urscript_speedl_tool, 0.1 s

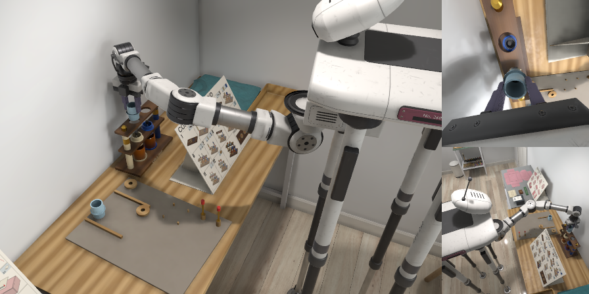R -318 861 1266, 0 100 1, 92 0 -40, 40. Base. Camera 1126, 1 64 77, 100 -1 0

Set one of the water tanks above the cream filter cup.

speedl(in_tool([0.006, -0.003, 0.055, 0.00, 0.00, 0.00]), a=5)
rq_move(173)
set_base([0.000, 0.000, 0.00])
